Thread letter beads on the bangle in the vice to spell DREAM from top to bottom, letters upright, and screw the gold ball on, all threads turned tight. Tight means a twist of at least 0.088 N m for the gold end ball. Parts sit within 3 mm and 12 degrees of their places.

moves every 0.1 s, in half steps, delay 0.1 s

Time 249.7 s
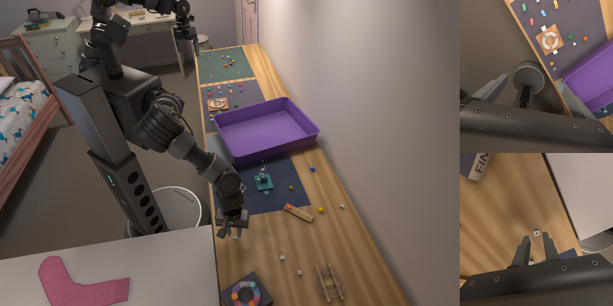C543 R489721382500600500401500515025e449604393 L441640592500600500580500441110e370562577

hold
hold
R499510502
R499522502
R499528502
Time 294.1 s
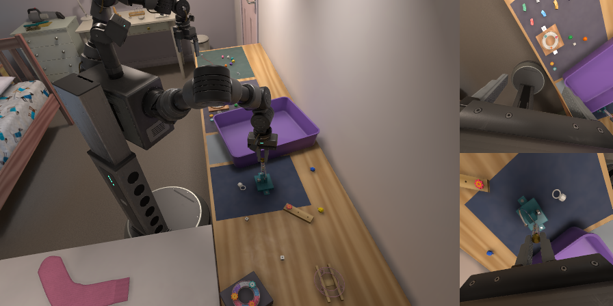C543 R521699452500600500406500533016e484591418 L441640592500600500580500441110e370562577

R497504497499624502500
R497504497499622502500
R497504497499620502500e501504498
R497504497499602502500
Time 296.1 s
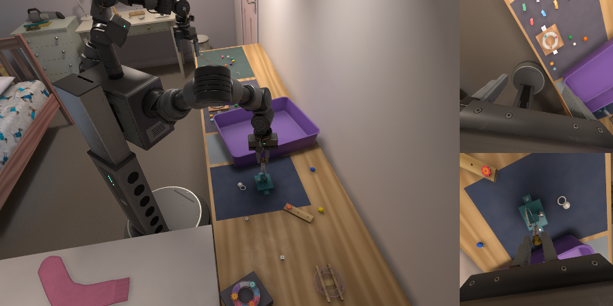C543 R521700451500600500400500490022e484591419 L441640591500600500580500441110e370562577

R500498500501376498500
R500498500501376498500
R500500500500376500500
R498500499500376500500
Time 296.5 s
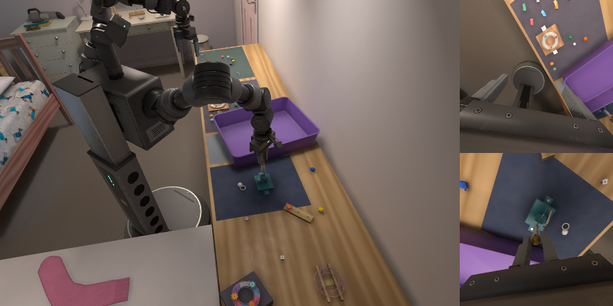C543 R521700451500600500454500411022e484589421 L441640591500600500580500441110e370562576

R500500500500378500500
R500500500500378500500
R499500502500378500500
R500500500500376500500e501488512
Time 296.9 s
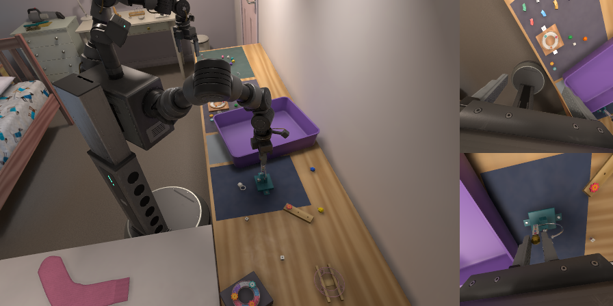C543 R521700451500600500528500404022e484588421 L441640591500600500580500441110e370562576

R498500499500376500500
R500500500500376500500
R500498500501376498500
R500498500501376498500
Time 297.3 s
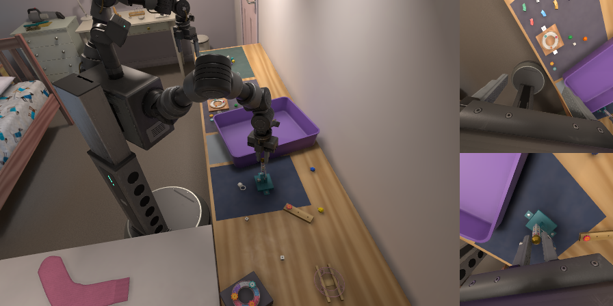C543 R521700452500600500592500461022e485587424 L441640591500600500580500441110e370562577

R498500499500378500500
R497500501500376500500
R500500500500382500500
R500500500500398500500
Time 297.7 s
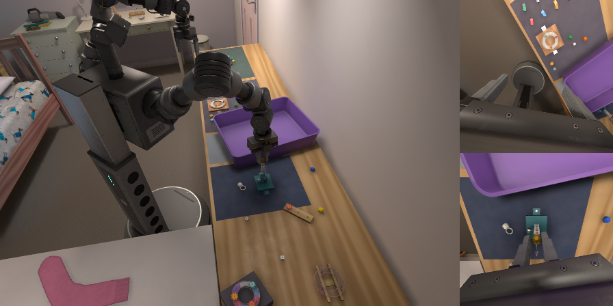C543 R521700451500600500589500546022e485586425 L441640591500600500580500441110e370562577

R500500500500422500489
R499500502500456500500e502494510
R500500500500488500500
R498500499499526502500
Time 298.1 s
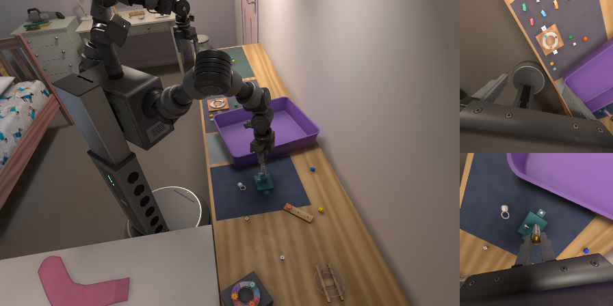C543 R521700452500600500559500581016e485585426 L441640591500600500580500441110e370562577

R498500499499556502500
R498500499500588500500
R498500499500610500500
R498498499500620500500
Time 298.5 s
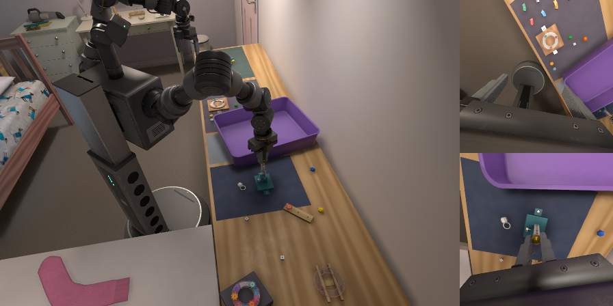C543 R521700452500600500589500545016e485585425 L441640591500600500580500441110e370562577

R498498499500622500500
R498498499500624500500
R500498500500624500500
R500498500500624500500
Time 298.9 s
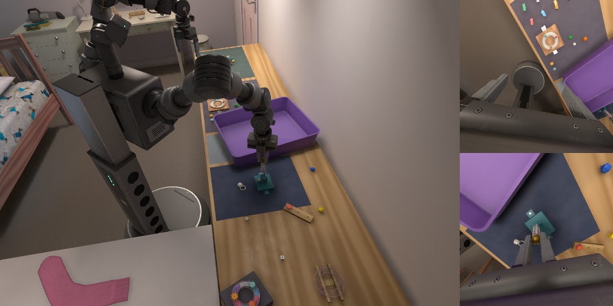C543 R521700452500600500592500461016e484587423 L441640591500600500580500441110e370562577

R500498500500624500500
R500498500500624500500e501502498
R501498498500624500500
R501498498500624500500
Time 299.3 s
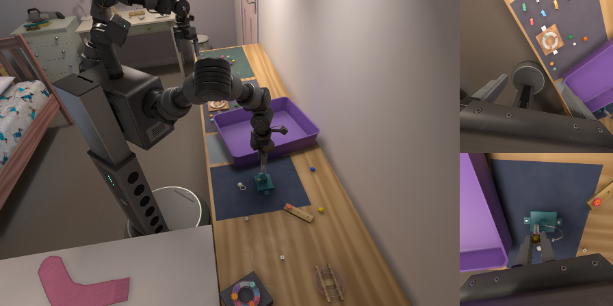C543 R521700452500600500529500404016e484588422 L441640591500600500580500441110e370562577

R501498498500624500500
R501498498500624500500
R501498498500624500500
R501498498500624500500
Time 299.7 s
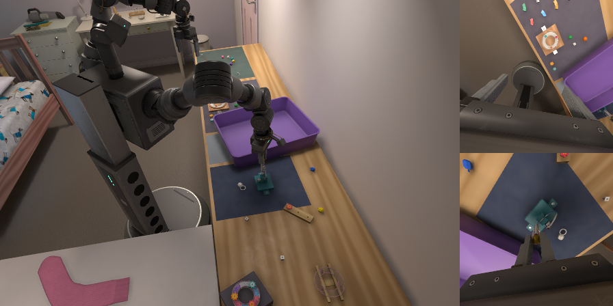C543 R521700452500600500445500417016e484589420 L441640592500600500580500441110e370562577

R501498498500624500500
R499498497500624500500
R499498497500624500500
R499498497500622500500e499502497
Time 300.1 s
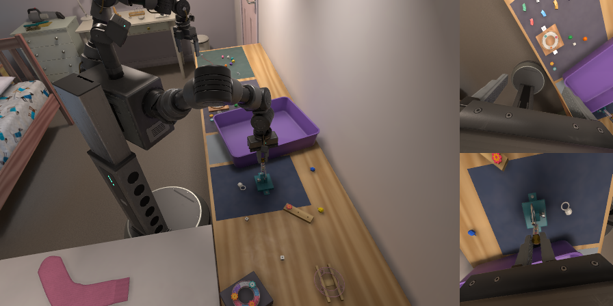C543 R521700452500600500401500490016e484591419 L441640592500600500580500441110e370562577

R499498497500624500500
R499498497499624502500
R499498497499624502500
R499498497500624500500
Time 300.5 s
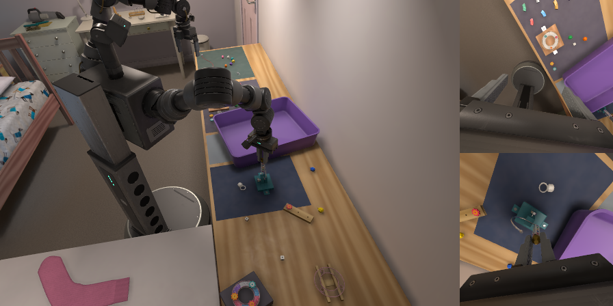C543 R521700452500600500429500570016e484592418 L441640592500600500580500441110e370562577

R499498497500620500500
R499498497500602500500
R499498497500578500500
R498498499500544500500
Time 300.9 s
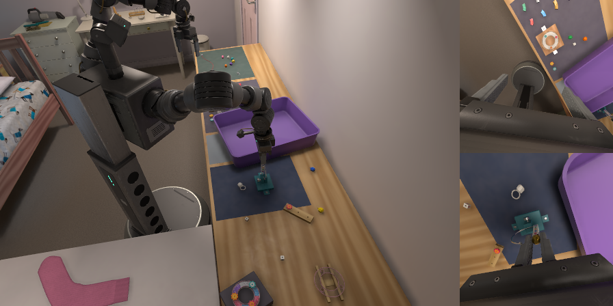C543 R521700452500600500504500600016e484594416 L441640592500600500580500441110e370562577

hold
hold
hold
R498498499500472500510
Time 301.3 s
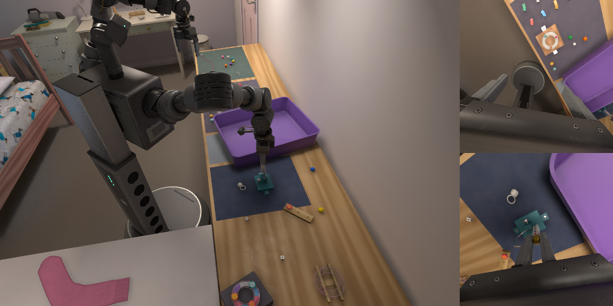C543 R521700452500600500511500599016e484594416 L441640591500600500580500441110e370562577

R498498499500442500506
R498498499500412500500e499488508
R498498499500392500500
R500500500500378500500
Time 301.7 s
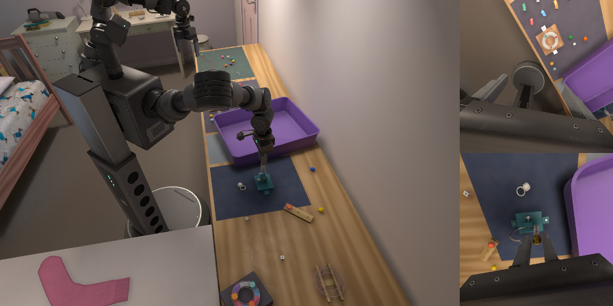C543 R521700451500600500466500594022e484593417 L441640591500600500580500441110e370562577

R500500500500376500500
R500500500500376500500
R498498499500376500500
R499498502500376500500
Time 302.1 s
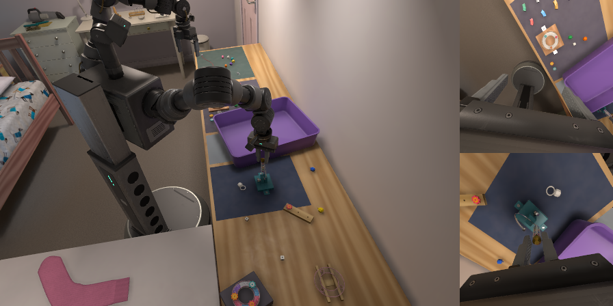C543 R521700451500600500406500534022e484592418 L441640591500600500580500441110e370562577

R499500502500376500500
R500500500500378500500
R500500500501378498500
R500500500501378498500e498488510
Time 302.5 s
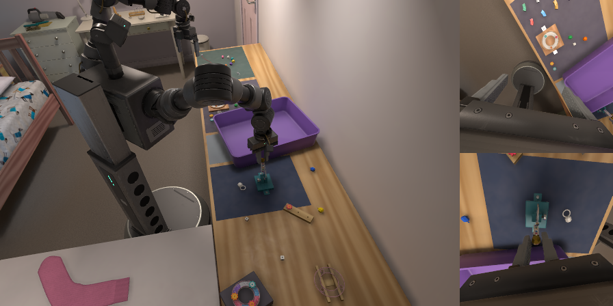C543 R521700451500600500414500449022e485590419 L441640591500600500580500441110e370562577

R498500499500376500500
R498498499500376500500
R500498500500376500500
R500500500500378500500
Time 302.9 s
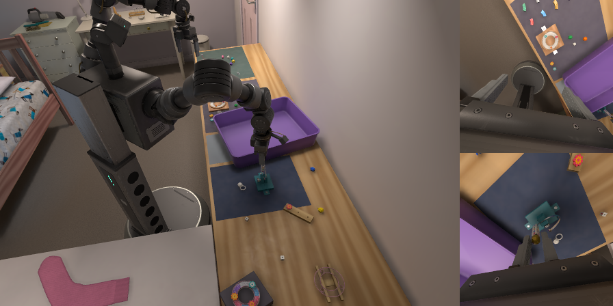C543 R521700451500600500496500400022e484588422 L441640592500600500580500441110e370562577

R500500500500378500500
R500500500500376500500
R500500500500374500500
R500500500501376498500
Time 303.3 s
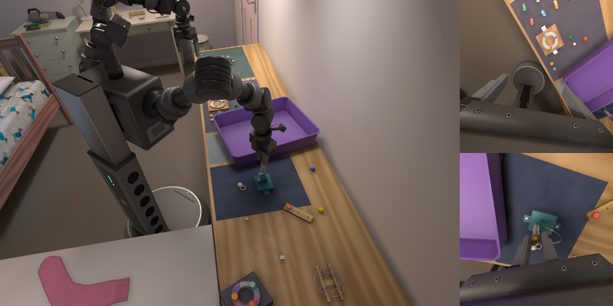C543 R521700451500600500567500425022e485587423 L441640591500600500580500441110e370562577

R500498500501378498500
R498498499500378500500
R499500502500376500500e503490512
R499500502500376500500
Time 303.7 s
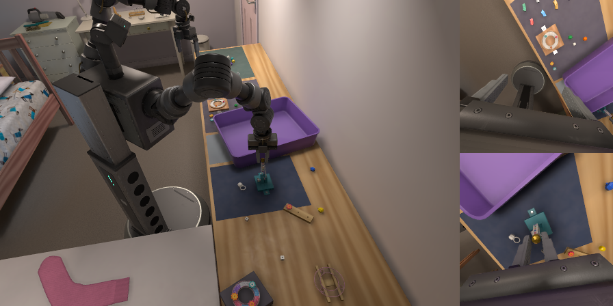C543 R521700451500600500600500503022e484586424 L441640591500600500580500441110e370562577

R500500500500380500500
R500500500500398500500
R500500500500424500489
R498498499500456500500
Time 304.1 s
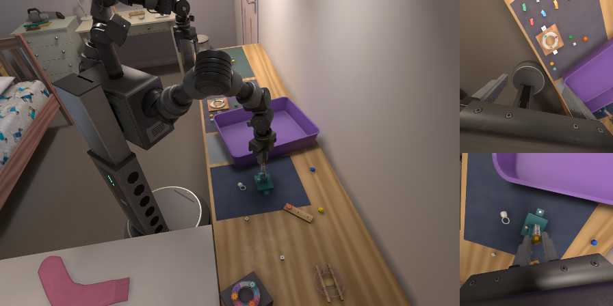C543 R521700451500600500564500577017e485585426 L441640591500600500580500441110e370562577

R498498499500488500500
R498498499500526500500
R498498499500556500500
R498498499500588500495
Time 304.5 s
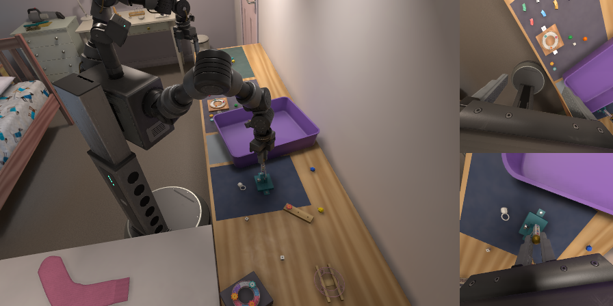C543 R521700452500600500573500569016e485585425 L441640591500600500580500441110e370562577

R498498499499610502500
R498498499499620502500
R498498499500624500500
R498498499500624500500
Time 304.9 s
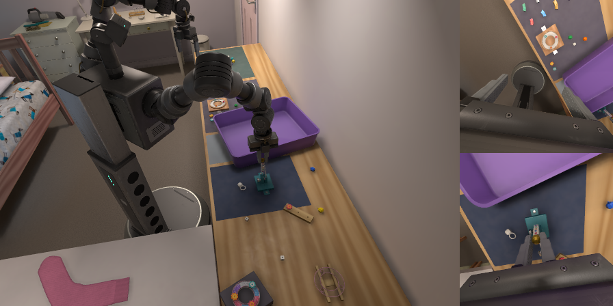C543 R521700452500600500600500504016e485586424 L441640592500600500580500441110e370562577

R500498500500624500500e499502497
R500498500500624500500
R500498500500622500500
R500498500500624500500
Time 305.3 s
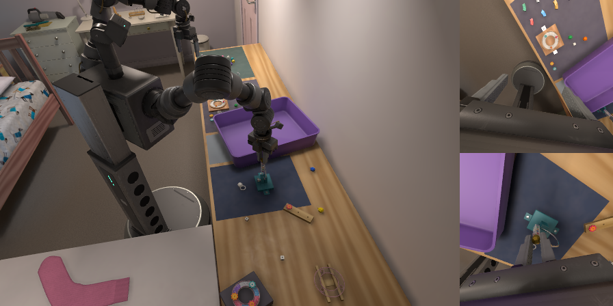C543 R521700452500600500558500419016e485587422 L441640592500600500580500441110e370562577

R501498498500624500500
R501498498500624500500
R501498498500624500500
R501498498500624500500
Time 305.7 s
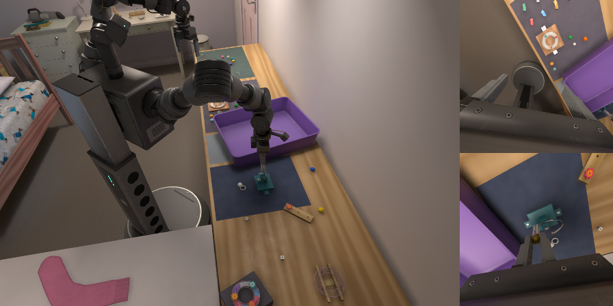C543 R521700452500600500486500401016e484589421 L441640592500600500580500441110e370562577

R501498498500624500500
R501498498499622502500
R499498497499624502500e500502500
R499498497500624500500
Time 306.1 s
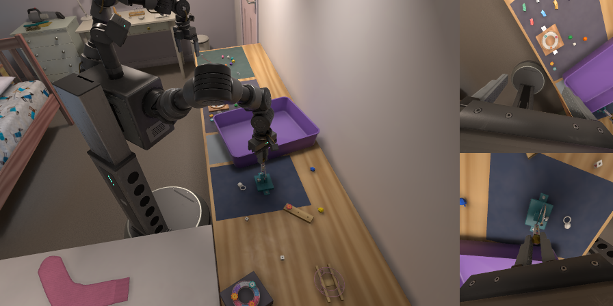C543 R521700452500600500415500448016e484590419 L441640592500600500580500441110e370562577

R499498497498624499500
R499498497497624501500
R499498497499624502500
R499498497500624500500
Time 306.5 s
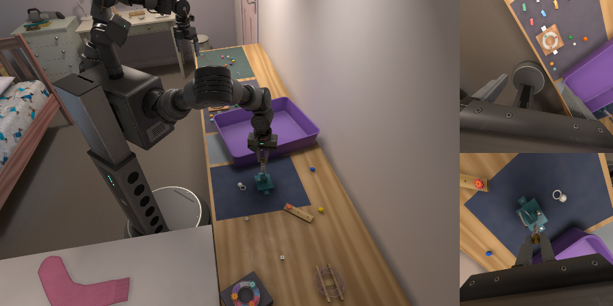C543 R521700452500600500406500533016e484591418 L441640592500600500580500441110e370562577

R499498497500624500500
R499498497500624500500
R499498497500618500500
R499498497500602500500
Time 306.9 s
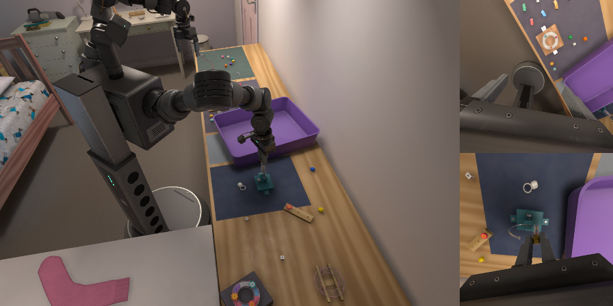C543 R521700452500600500465500594016e484593417 L441640592500600500580500441110e370562577

R499498497500576500500
R498498499500544500500
hold
hold
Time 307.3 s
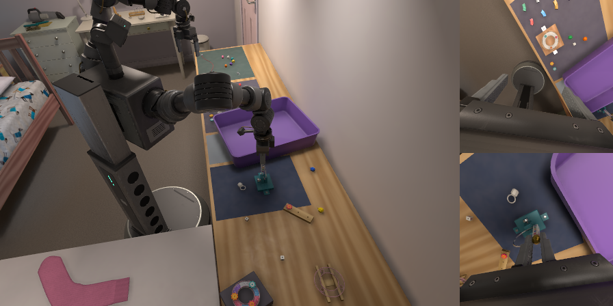C543 R521700452500600500511500599016e484594416 L441640591500600500580500441110e370562577

hold
R498498499500472500510e499490506
R498498499500442500506
R498498499500410500500
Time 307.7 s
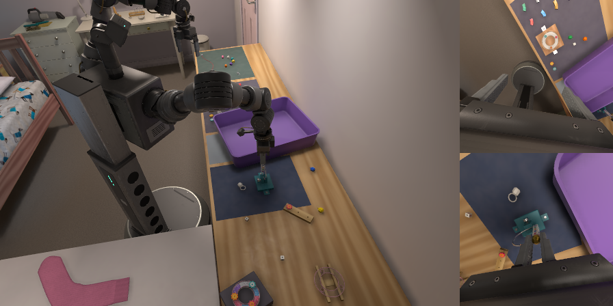C543 R521700452500600500499500600016e484594416 L441640591500600500580500441110e370562577

R498498499500390500500
R498498499500378500500
R500500500500376500500
R500500500500374500500
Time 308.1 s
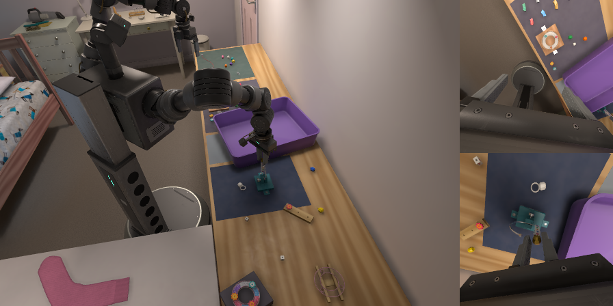C543 R521700451500600500429500570022e484592417 L441640591500600500580500441110e370562577

R500500500500376500500
R500500500500378500500
R500500500500378500500
R500498500501376498500
